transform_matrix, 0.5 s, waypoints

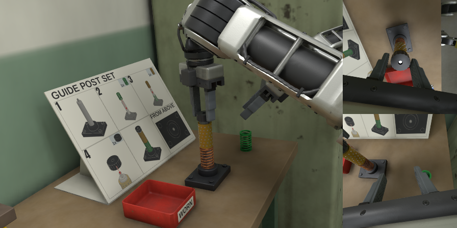R 494 -134 144, 63 32 -71, 45 -89 0, 58. L 523 15 177, 0 0 -100, -97 25 0, 44. Camera 6 659 454, 66 -68 -31, -74 -67 -9
right matrix: 0.632 0.447 0.633 0.494 0.317 -0.895 0.315 -0.134 0.707 0.001 -0.707 0.144; gripper: 0.058
left matrix: -0.253 -0.967 0.000 0.523 -0.967 0.253 -0.001 0.015 0.001 0.000 -1.000 0.177; gripper: 0.044

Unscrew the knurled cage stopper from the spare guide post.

right matrix: 0.633 0.447 0.632 0.495 0.317 -0.895 0.315 -0.134 0.707 0.001 -0.708 0.144
left matrix: -0.981 -0.196 -0.001 0.522 -0.196 0.981 -0.002 0.014 0.001 -0.002 -1.000 0.174
